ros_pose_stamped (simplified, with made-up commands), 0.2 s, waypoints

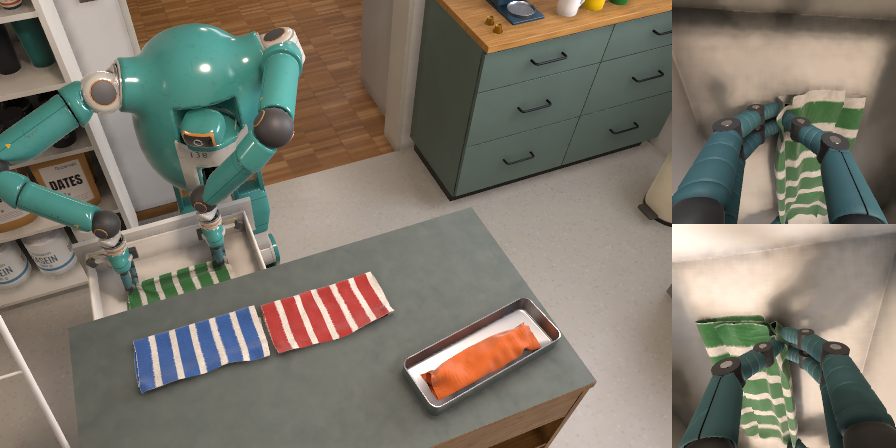R 306 -312 748, 9 0 -100, -100 1 -9, 0, tips 0 -8 144, 12 5 147, -12 5 145. L 303 -62 749, 9 0 -100, 100 -1 9, 0, tips 0 5 146, 12 -11 148, -12 -11 148. Base. Camera 1397 -86 2101, -62 21 -76, 33 94 -1
right_pose: {position: {x: 0.3061, y: -0.3115, z: 0.7484}, orientation: {x: -0.701, y: 0.712, z: -0.030, w: 0.032}}
right_gripper: {position: 0.0000}
right_thumb: {thumb_x: 0.0000, thumb_y: -0.0080, thumb_z: 0.1442}
right_index: {index_x: 0.0115, index_y: 0.0046, index_z: 0.1465}
right_middle: {middle_x: -0.0115, middle_y: 0.0052, middle_z: 0.1454}
left_pose: {position: {x: 0.3032, y: -0.0617, z: 0.7486}, orientation: {x: 0.710, y: 0.703, z: 0.033, w: 0.031}}
left_gripper: {position: 0.0000}
left_thumb: {thumb_x: 0.0000, thumb_y: 0.0051, thumb_z: 0.1461}
left_index: {index_x: 0.0115, index_y: -0.0114, index_z: 0.1481}
left_middle: {middle_x: -0.0115, middle_y: -0.0113, middle_z: 0.1477}
base: {forward: 0.0000, left: 0.0000, turn_left: 0.000}

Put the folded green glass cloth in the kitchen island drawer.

right_pose: {position: {x: 0.2993, y: -0.3111, z: 0.7444}, orientation: {x: -0.701, y: 0.712, z: -0.029, w: 0.030}}
right_thumb: {thumb_x: 0.0000, thumb_y: 0.0154, thumb_z: 0.1302}
right_index: {index_x: 0.0115, index_y: -0.0155, index_z: 0.1355}
right_middle: {middle_x: -0.0115, middle_y: -0.0130, middle_z: 0.1358}
left_pose: {position: {x: 0.2965, y: -0.0612, z: 0.7446}, orientation: {x: 0.710, y: 0.703, z: 0.031, w: 0.030}}
left_thumb: {thumb_x: 0.0000, thumb_y: -0.0224, thumb_z: 0.1285}
left_index: {index_x: 0.0115, index_y: 0.0146, index_z: 0.1355}
left_middle: {middle_x: -0.0115, middle_y: 0.0125, middle_z: 0.1361}
